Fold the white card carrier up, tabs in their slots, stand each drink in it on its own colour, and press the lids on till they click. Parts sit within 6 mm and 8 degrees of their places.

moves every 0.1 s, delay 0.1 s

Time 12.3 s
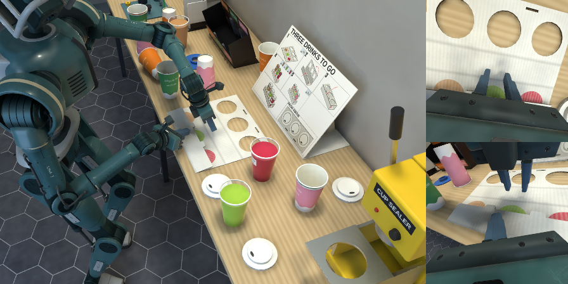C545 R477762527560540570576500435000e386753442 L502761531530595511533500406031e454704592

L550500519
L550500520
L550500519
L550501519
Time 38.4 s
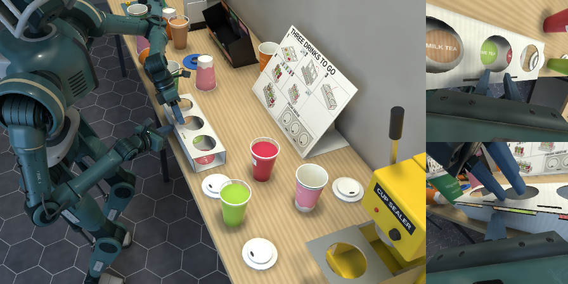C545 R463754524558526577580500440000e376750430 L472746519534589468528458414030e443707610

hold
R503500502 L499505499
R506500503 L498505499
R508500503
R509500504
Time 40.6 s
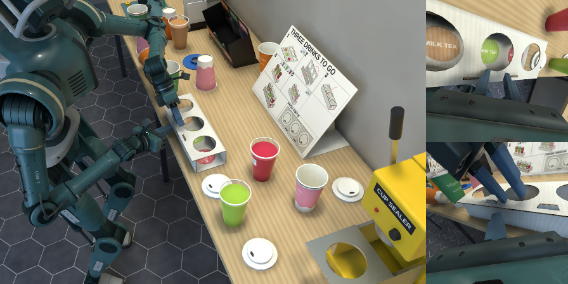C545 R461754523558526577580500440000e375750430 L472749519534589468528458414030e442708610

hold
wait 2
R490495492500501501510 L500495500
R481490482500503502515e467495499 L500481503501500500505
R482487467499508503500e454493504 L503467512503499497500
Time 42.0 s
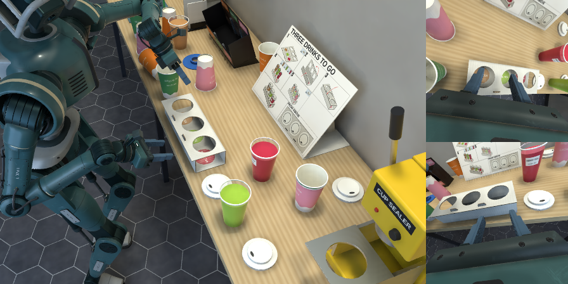C545 R465741482578544544546506412058e355748437 L477723552551586493529475408059e435690626

R528485451497518507516 L509486555510496492507
R528485453497518507500 L509487555510496492500
R529486456497517507517e549500481 L508487553510496493506
R530486457497516507500e552487448 L508487553510496493500
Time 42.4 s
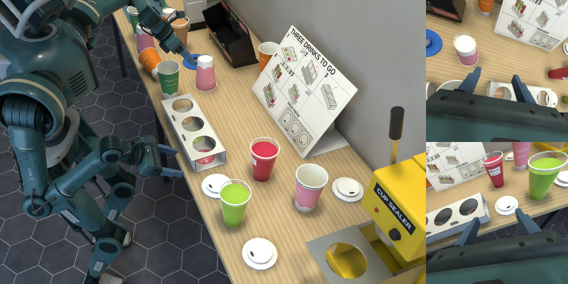C545 R478735460582554520520506402087e376752437 L481716577561578510532486406074e416683639

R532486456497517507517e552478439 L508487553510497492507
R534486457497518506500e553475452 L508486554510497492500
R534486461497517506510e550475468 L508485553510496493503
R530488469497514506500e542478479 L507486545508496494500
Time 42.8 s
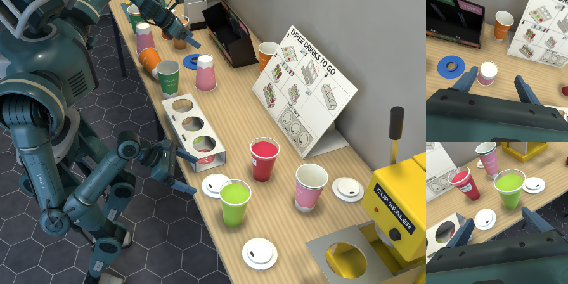C545 R492729443578563498495502400110e398743416 L484710600568569523536496407084e399678644

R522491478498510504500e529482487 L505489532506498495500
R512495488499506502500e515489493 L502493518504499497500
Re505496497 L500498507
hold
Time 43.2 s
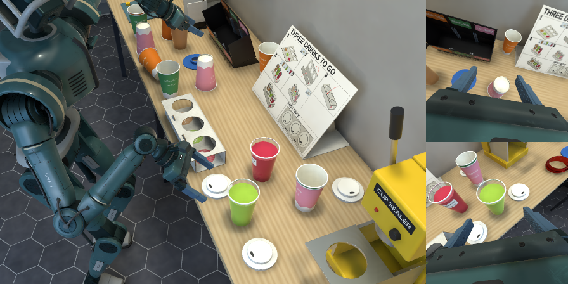C545 R498727437575566489485500401110e406737413 L485707609571565529537500407084e393675645

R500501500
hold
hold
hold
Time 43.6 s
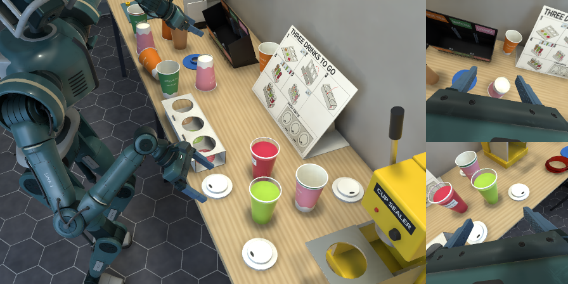C545 R498727437575565489486500401110e405737413 L485707609571565529538500407084e393676645

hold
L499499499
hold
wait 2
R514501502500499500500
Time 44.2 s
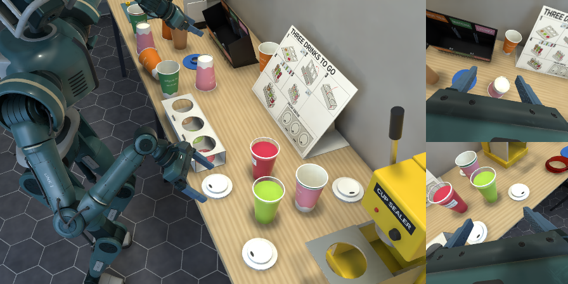C545 R498727437575565489486500401110e405737413 L485707608571565529538500407084e393676645

R530502503500498499500e518493502
R543503505500498498500e525489502
R548504505500498497500e527488504
R549506504500497497500e526488506 L500500500
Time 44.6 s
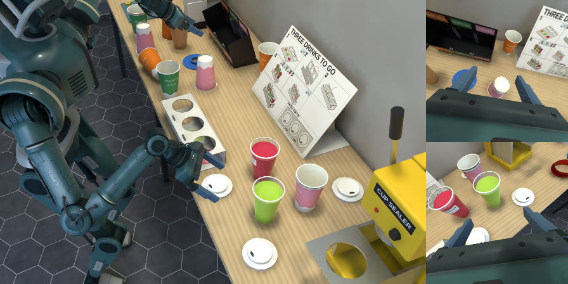C545 R511728438576564491488500401110e415734414 L485707608571565529538500407084e393676645

R547510503500498497500e524489507
R542517500500499498500e519490506
R536523498e515492505
R533526496e514493506
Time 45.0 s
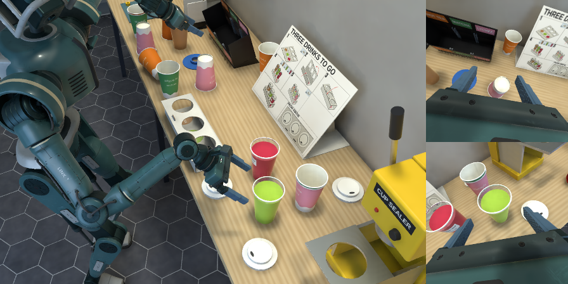C545 R529734439578562492490500401110e423729417 L485707608571565529538500407084e393675645

R531525497500500499492e514494508
R526521498
R519515499
R510508498
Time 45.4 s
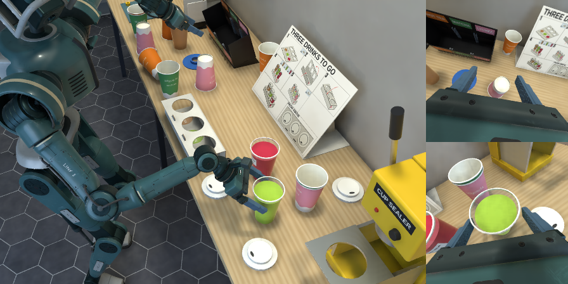C545 R541743438578562492490500400102e429727420 L485707608571565529538500407084e393676645

R504502500500500500475
R501501500
R502502500
hold
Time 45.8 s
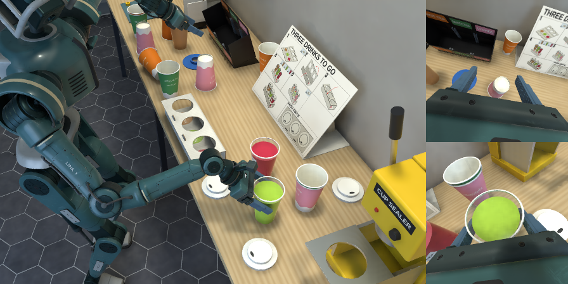C545 R543744438578562492490500400083e430727421 L485707608571565529538500407084e393676645

hold
hold
R501488500500500500493e504489490
R501472500e507483486
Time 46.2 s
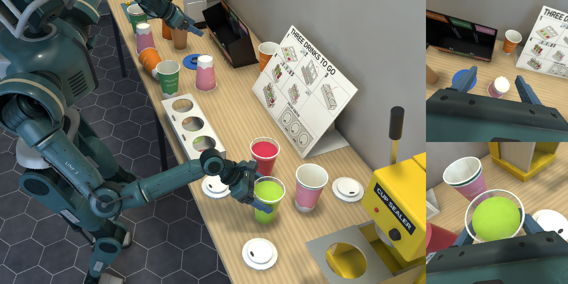C545 R543744438578562492490500400083e430726420 L485707608571565529538500407084e393676645

R501454500
R499449501e511479491
R500454500e510477489
R500468500e507482491
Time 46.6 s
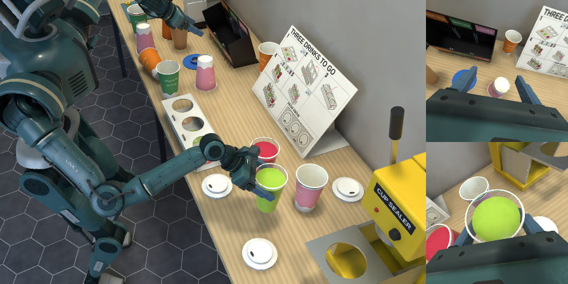C545 R543726438578562492490500400083e434717415 L485707609571565529538500407084e393676645

R500483500
hold
hold
hold
hold
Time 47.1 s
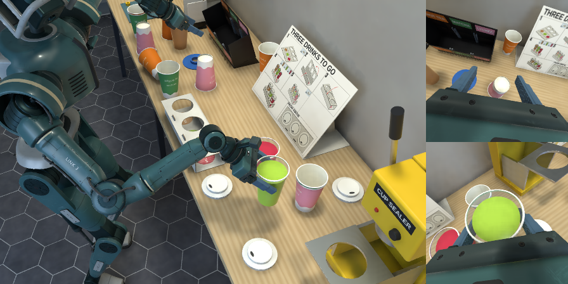C545 R543722438578562492490500400083e435715414 L485707608571565529538500407084e393676645

R490495510500498500500
R480491520500496500500
R471488531500494499500
R467488538500493499500
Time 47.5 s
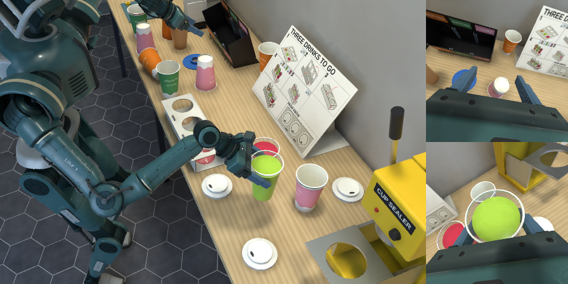C545 R536719445579562496495500400083e433716413 L485707608571565529538500407084e393676645

R466490544500492500500
R466492547500492500500
R467494549500492500500
R467495549501492500500
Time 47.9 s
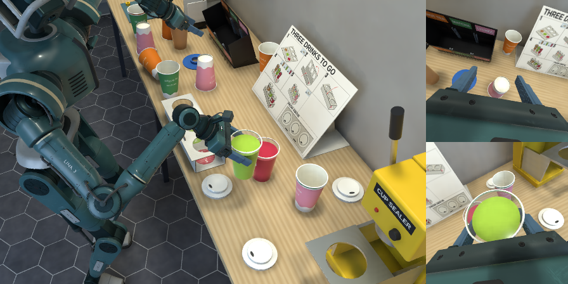C545 R522716463579562504506500400083e432719414 L485707608571565529538500407084e393676645

R468495550500492500500
R468496550500492500500
R469497550500492500500
R469498550500492500500e510498515
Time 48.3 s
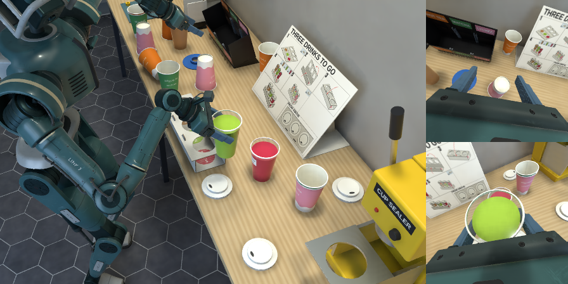C545 R509715483578562513517500401083e434722421 L485707608571565529538500407084e393676645

R469499551500492500500e514490512
R470500550501492500500e517483509
R469503551501492500500e518483513
R470504549500492500500e518484517
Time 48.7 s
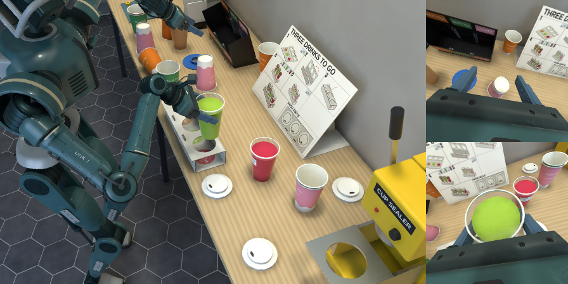C545 R496715504576562522528500404083e441716426 L485707608571565529538500407084e393676645

R471507546500493500500e517485519
R474509541500493500500e514487518
R479510533500494500500e511489515
R486507523500496500500e509489510
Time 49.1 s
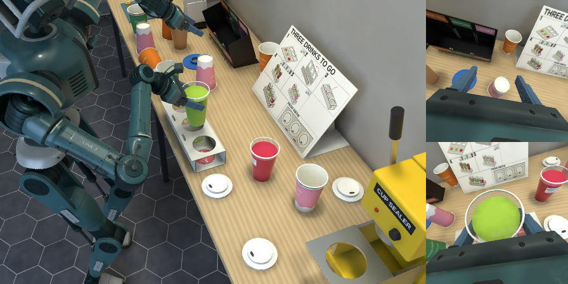C545 R485719521573562529537499407083e447711434 L485707609571565529538500407084e393676645

R493503511e505493505
R497500504e502497501
hold
hold
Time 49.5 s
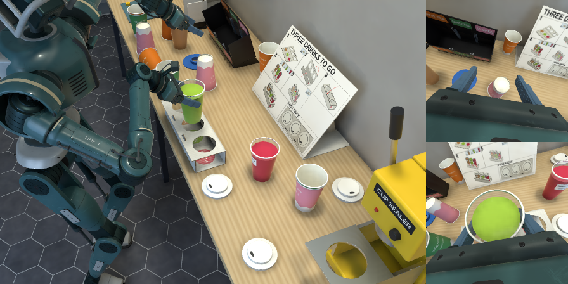C545 R484721524573562530538500408083e448709435 L485707608571565529538500407084e393675645

hold
R500512500
R500525500
R500535500e493510493
R499535500e502492491
